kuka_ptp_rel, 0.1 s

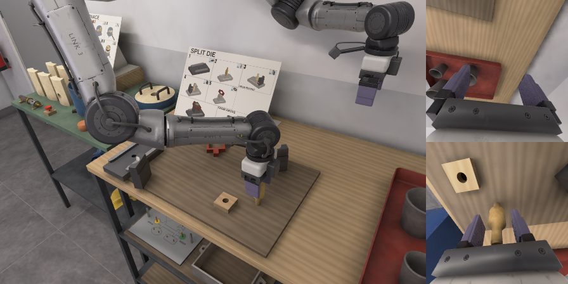R joints 17 8 -49 75 19 -81 45, 404 -51 86, -1 0 -100, 1 100 0, 52. L joints 41 24 -43 77 42 -97 32, 578 210 285, 0 0 -100, 0 100 0, 94. Torso joints 632. Base. Camera 660 -568 633, -50 65 -57, 82 57 -6

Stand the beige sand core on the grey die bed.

R: PTP_REL {A1 0.03, A2 -0.11, A3 -0.01, A4 -0.41, A5 -0.04, A6 0.31, A7 -0.08}
R: GRIP(28.4)
